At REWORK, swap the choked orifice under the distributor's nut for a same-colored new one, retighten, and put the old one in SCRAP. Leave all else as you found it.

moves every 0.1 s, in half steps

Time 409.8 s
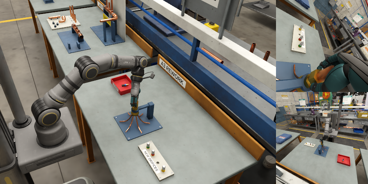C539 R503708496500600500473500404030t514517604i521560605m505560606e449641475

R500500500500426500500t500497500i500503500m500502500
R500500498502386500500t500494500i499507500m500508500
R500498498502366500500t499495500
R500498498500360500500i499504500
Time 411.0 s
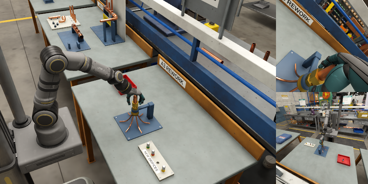C539 R503709496499600500595501530044t513511604i520567606m505568606e424617451

R506500498500420500500
R504500500502418500500
R502500502502402502500
R502494502504386500500
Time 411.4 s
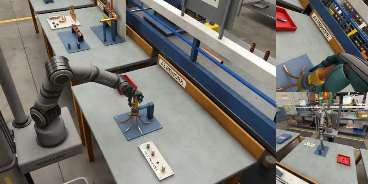C539 R503709496499600498567502574044t513511604i520567606m505568606e432620438

R504490502504372500500
R506492500506366500500
R504496498504362502500
R502502498502360502500
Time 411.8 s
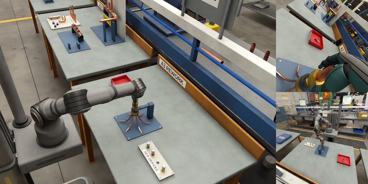C539 R503708496500600500494500600044t513511604i520567606m505568606e450640418

R500502500500360500500
R500502500500360500500t500504500i500497500m500496500
R500502500500360500500t500506500i500495500m500494500
R500502500498368500500t500506500i500495500
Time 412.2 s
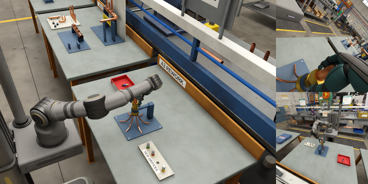C539 R504708496500600501422500562037t513515604i520564606m505564606e465656429

R498500502498406500500t500505500i500494500m500494500
R498498502498452500500t500504500i500494500m500494500
Rt500499500i500494500m500494500
Ri500494500m500500499
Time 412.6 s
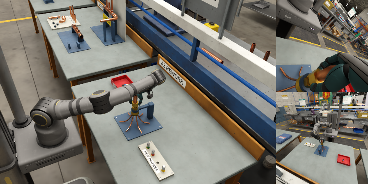C539 R503708496500600501406500535030t513516605i520559606m505559606e468660441

Rt500506499i500497499m500496498
R502500500500508500500t501513497i499495498m500494497
R502500500500546500500t501518496i499492497m500491497
R500498500500592500500t501511498i499494498m500494498e476472408
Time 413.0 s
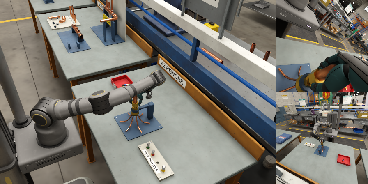C539 R503708496500600500412500548027t513519604i521558605m505558605e468660439

R500498498500626500500
R500498498500638500500t501511498i498493499m500494499
R500498498500640500500t502513497i498492498m500493498
R500498500500640500500t502515497i499491498m500492498
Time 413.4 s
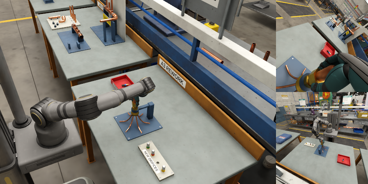C539 R503708496501600499473501596027t512518604i520558605m505558605e459650421

R500498500502640502500
R498498500502640500500
R498500500500636500500t502516496i498492498
R498504498500628500500
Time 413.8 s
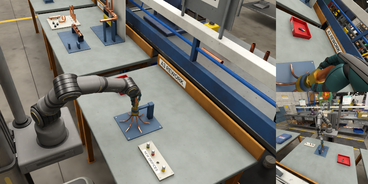C539 R503708496500600499553501585027t511518604i520557605m505558605e442629424

R498502498500612500500
R500500498500594500500
R500498500500580500500
R500498500500572500500t504515497m500492497
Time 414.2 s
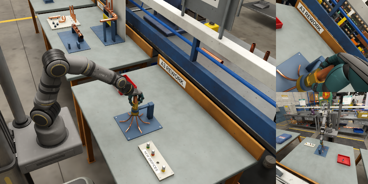C539 R503709496499600500590501544027t511519604i520558605m505558605e427618446

R498498500500578500500
R500498500500590498500
R500498500498602498500
R502498500498616496500e529518543
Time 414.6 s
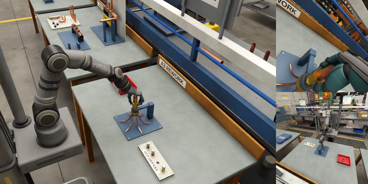C539 R503708496499600500600501492027t512519604i520558605m505558605e424618455

R502498500498628498500
R502498500498636498500
R502498502498640500500
R500498502498640500500
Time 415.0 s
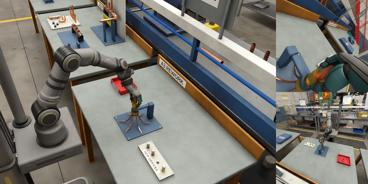C539 R503708496499600501563501422027t512518605i520558605m505558605e433624464

R500498502498640500500
R500498500498640500500
R500498500498632500500t503512497i499494498m500495498
R502498500498598500500t501504499i500498499m500498499
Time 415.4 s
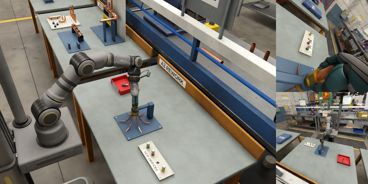C539 R503708496500600500496500400027t512518605i520558605m505558605e445637474

R502498500498554500500t500499500i500501500m500501500
R502498500500518500500t500499500i500501500m500501500
R500500500500492500500t501498500i500502500m500501500
R500500500500450500500t501498500i500502500m500502500e480468484
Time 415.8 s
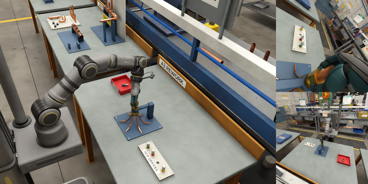C539 R503709496500600500476500403032t511516604i520560605m505560605e448641476

R500500500500406500500t501495500i500506500m500506500
R500498498500374500500t501494500i500507500m500508500
R500498498500362500500t501496500m501507499
R500498498500360500500m501503500
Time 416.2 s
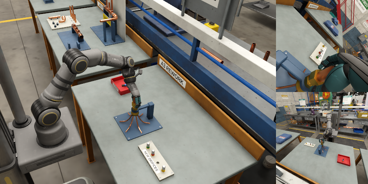C539 R503709496500600500547500412044t513511604i520567605m505568605e439630470

R500498500500360500500
R500500498502362500500m500499500
R498500500502364500500
R498500500502372500500
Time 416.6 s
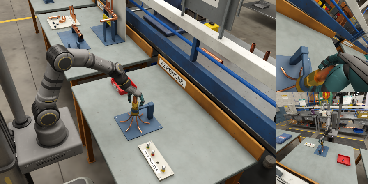C539 R503709496500600500597500475045t513510604i520567605m506568605e428620459

R498500500500380502500
R500500500500392502500e495492448
R504500500502404500500
R506500498504416500500
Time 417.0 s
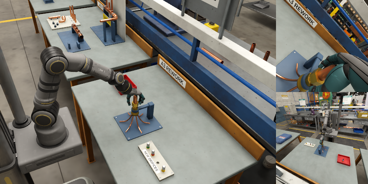C539 R503709496499600499592501538045t513510604i520567605m506568605e425618450

R506500500504420500500
R504500502502410502500
R504496504504396500500
R504492502504380500500
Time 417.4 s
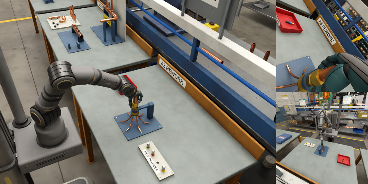C539 R503709496500600498558502581045t513510604i520567605m506568605e435623433

R504490500506370500500
R504494498504364502500
R504498498502362502500
R502502500500362502500
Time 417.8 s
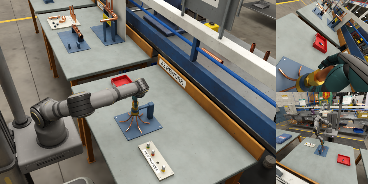C539 R503708496500600500481500598045t513510604i520567605m506568605e453644418

R500502500500360500500t500501500
R500502500500360500500t500505500i500495500m500495500
R500500500500360500500
R498500502500390502500t500505500i500495500m500495500
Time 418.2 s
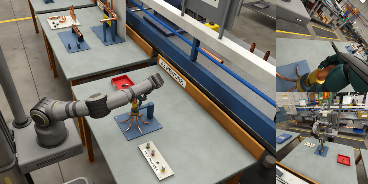C539 R504709496501600501414500552037t513514604i520563605m505564605e466658432

R498498502498436502500t500504500i500495500m500495500
Rt500504500i500495500m500495500
Rt500504500i500495500m500496500
Rt500504500i499500500m500501500
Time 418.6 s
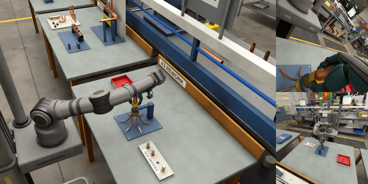C539 R503708496500600500406500535030t513518605i520560606m505560605e468661441

R500500500500500500500t500502500i499498500m500499500
R500500500500528500500t500508498i499495499m500495499
R500500500500574500500t501514497i499491498m500492498
R502498498500614498500t501516496m499492497
R500498498500634500500t501516496i499491498m499491497e446442383
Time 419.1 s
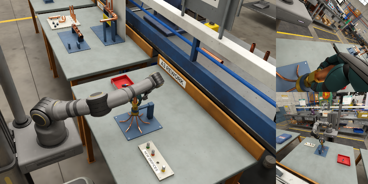C539 R503709496500600500423500564027t513519604i520559605m506559605e465657432

R500498498500640500500
R500498500502642500500
R500498500502642500500t502516496
R500498500502640500500
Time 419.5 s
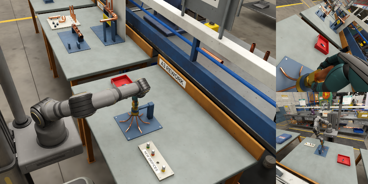C539 R503709496500600499497501600027t512519604i520558605m505559605e452642418

R500500500500636500500
R500502500500630500500
R500502498500620500500
R500500498500602500500
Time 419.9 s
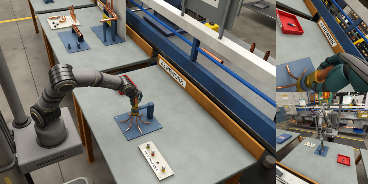C539 R503709496499600499568501573027t511519604i520558605m505559605e435622434

R500498498500584498500
R500498498500574498500
R498498498500574500500
R500498498500584500500
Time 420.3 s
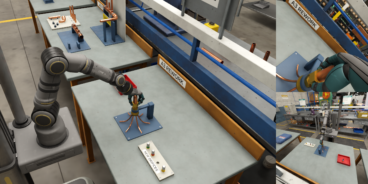C539 R503709496499600500594501533027t512520604i520559605m505560605e425618450

R500498498498596498500
R500498500498610498500
R502498500498624498500e539524549
R502498500498634498500
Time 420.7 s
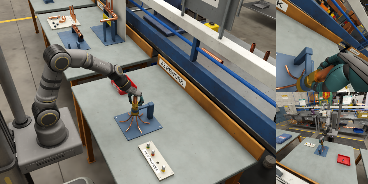C539 R503709496499600501596501472027t512520604i520559605m505560605e427619458

R500498500498640498500
R500498500498640500500
R500498500498640500500
R500498500498640502500
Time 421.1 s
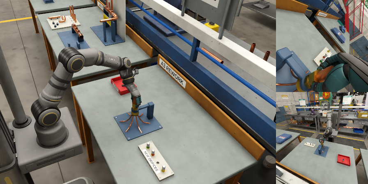C539 R503709496500600501544501410027t512519604i520558605m505559605e438628469

R500498500498638500500t503516496
R500498500498612500500t502508499i500496499m500496499
R500498500500570500500t500499500i500501500m500499500
Rm500501500
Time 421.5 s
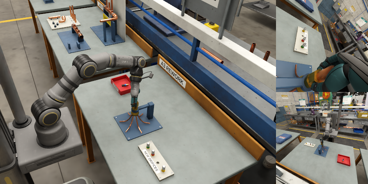C539 R503709496500600500476500403029t512518605i520559605m505560605e447640476

R500500500500504500500t500498500i500502500m500501500
R500500500500468500500t500498500i500502500m500502500
R500500500500422500500t500497500i500503500m500503500e466452479
R500498500500384500500t501494500i500507500m500507500
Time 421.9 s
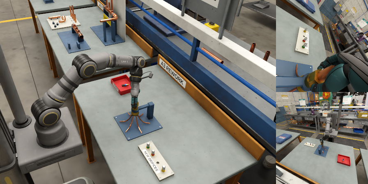C539 R503709496500600500490500401034t511516605i520562606m505563606e445638475

R500498500500364500500m500505500
R500498500500360500500
R500500498500360500500
R500500498500362500500
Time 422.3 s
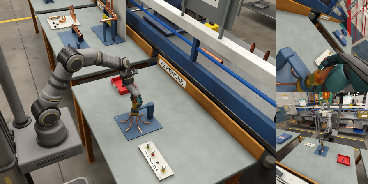C539 R504709496500600500566500425044t512511605i520568606m505567606e434625466

R500500498500362500500
R498500500500368500500
R498500500502376502500
R498500500502386502500e487486446
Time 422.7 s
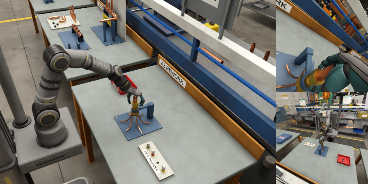C539 R503709496499600499600500496044t512511605i520568605m505567606e425618455

R502500500502400500500
R504500498502414500500
R506500500502422500500
R504500500502416500500
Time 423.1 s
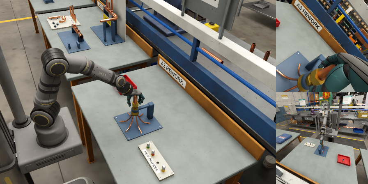C539 R503709496499600499587501549044t512511605i520568605m505567606e427618446

R504498502502400500500
R504492502504384500500
R504490502504372502500
R504492500504366502500
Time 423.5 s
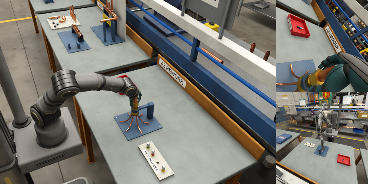C539 R503709496500600499540501592044t512511605i520568605m505567606e442630424

R504498498504362502500
R502500498502360502500
R502502500502360500500
R500502500500360500500t500505500i500496500m500495500
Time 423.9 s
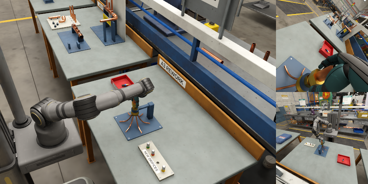C539 R503708496500600500459500591044t512511605i520568605m505567606e459650421

R500502502500362500500t500506500i500495500m500494500
R498500500498376500500t500506500i500495500
R498500502498416500500t500505500i500494500m500494500
Rt500504500i500494500m500494500
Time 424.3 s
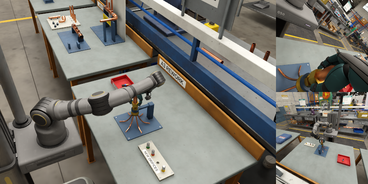C539 R503709496500600501408500540032t513517605i520562606m505561606e468660439

Rt500501500i500494500m500494500
Rt500502499i500498499m500499499
Rt500509498i499497499m500496498
R502500500500514500500t501516496i499494498m500494497
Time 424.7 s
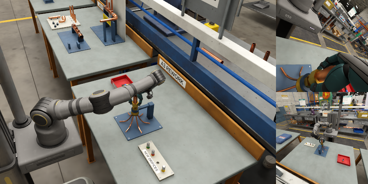C539 R503709496500600500406500535029t513517604i520560605m505559605e468660441

R502498500500556500500t501517496i499492498m500492497
R500498500500600500500e472466405
R500498500500628500500i499492498
R500496500500638500500m499492497
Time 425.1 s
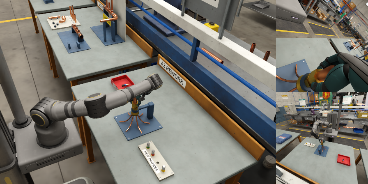C539 R503709496501600499432501573027t513519604i521559605m506558605e464655428

R500496500502640502500
R500498500502642500500
R500498500502640500500
R500498500500638500500
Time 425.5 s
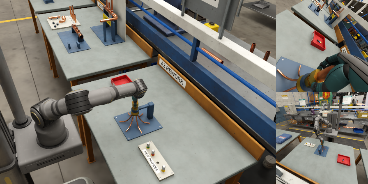C539 R503709496500600499509501600027t513519604i521559605m505558605e449639419

R500500500500630500500
R500502500500622500500
R502500498500604500500
R502498498500588498500
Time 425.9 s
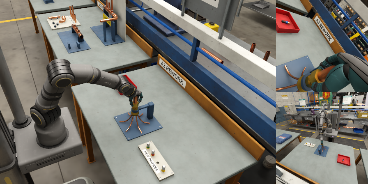C539 R503709496499600499574501567026t512519604i521558605m505559605e432620438

R502498498500576498500
R502496498500570500500
R500498498500576500500
R502498498498588500500
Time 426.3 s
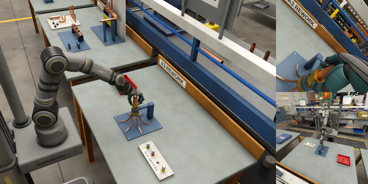C539 R503709496499600501596501528027t513520604i521559605m505559605e424618452

R502498498498600498500
R504496498496614498500e531516545
R502498498496628498500
R502498498498636500500
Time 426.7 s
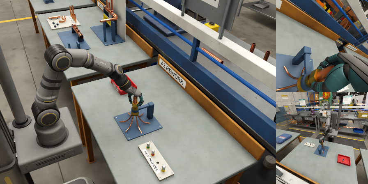C539 R503709496499600501597501474027t513520604i521559605m505559605e428620459

R502498498498640498500
R500496498498640500500
R500496498498640500500
R500498498498638500500
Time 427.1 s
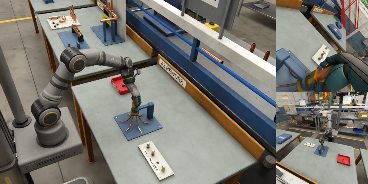C539 R503709496500600501535501406027t513519604i521558605m505558605e439630471

R500498498498630500500t500512497i498494499m501494498
R500498498498594500500t500504500i499498500m500498500
R500498500500554500500t500499500i500501500m500501500
R498498500500516500500t501499500i500501500
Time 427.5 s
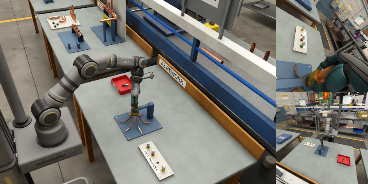C539 R503709496500600500474500403029t512518605i521559605m505559605e448641476

R498498500500492500500t501498500i500502500m500502500
R500500498500450500500t501498500i500502500m500502500
R500500498502412500500t500494500i500506500m500506500e459444475
R500498498502382500500i500506500m500506500
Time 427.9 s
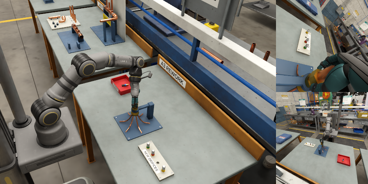C539 R503709496500600500495500400035t513515604i521563605m505562605e445637475

R500498498500372500500i499505500m500505500
R500498500500370500500
R500498500500372500500
R500498498500372500500
